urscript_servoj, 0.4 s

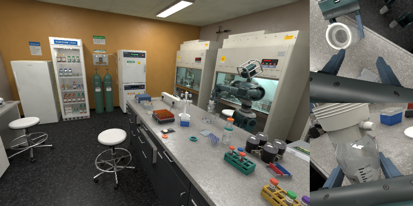R joints 53 46 -88 109 -102 -1 -20, 448 0 998, 40 88 -24, 91 -42 -1, 68. L joints 100 34 -93 105 -77 78 -72, 431 63 1116, -1 -22 -97, -62 77 -17, 70. Torso joints 497. Base. Camera 1199 1814 1616, 0 -95 -30, -100 -1 4
servoj([0.9205, 0.8107, -1.5333, 1.8938, -1.7828, -0.0180, -0.3487]) # right
rq_move(96) # right
servoj([1.7388, 0.5928, -1.6272, 1.8305, -1.3441, 1.3605, -1.2493]) # left
rq_move(93) # left
set_torso([0.497])
set_base([0.000, 0.000, 0.0000])

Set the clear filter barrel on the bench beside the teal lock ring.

servoj([0.9233, 0.8117, -1.5371, 1.8939, -1.7807, -0.0219, -0.3497]) # right
rq_move(119) # right
servoj([1.6890, 1.0282, -1.6529, 2.0857, -1.3781, 1.1010, -0.8052]) # left
set_base([0.000, 0.000, -0.0001])
